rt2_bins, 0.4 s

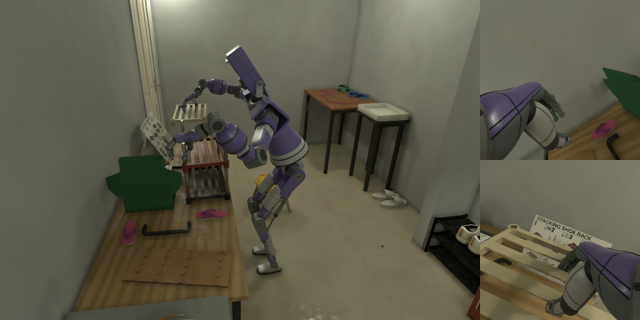R 498 -508 308, 1 29 -96, 100 -3 0, 60, tips 15 11 124, 21 86 125, 4 87 125, -13 87 122. L 520 546 422, 34 0 -94, -94 0 -34, 30, tips 15 -24 124, 21 -69 125, 4 -70 125, -13 -70 121. Base. Camera 402 1719 955, -11 -89 -43, -99 13 -1

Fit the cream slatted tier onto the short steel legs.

0 127 128 176 128 129 139 135 128 128 128 128 128 128 128 128 128 128 128 128 128 128 128 128 128 128 175 128 128 128 128 128 128 128 128 128 128 128 128 128 128 128
